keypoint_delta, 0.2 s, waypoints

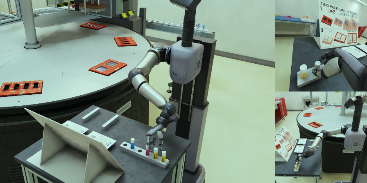R 105 840 1026, 14 79 -60, -97 0 -23, 18, tips 13 18 104, 13 61 105, 5 36 62, -8 34 56. Base. Camera 1791, 1 47 88, 100 -3 0

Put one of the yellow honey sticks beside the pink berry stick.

R500500500487500497513500503t500507500i500493500m500500500r500500500 B500500500
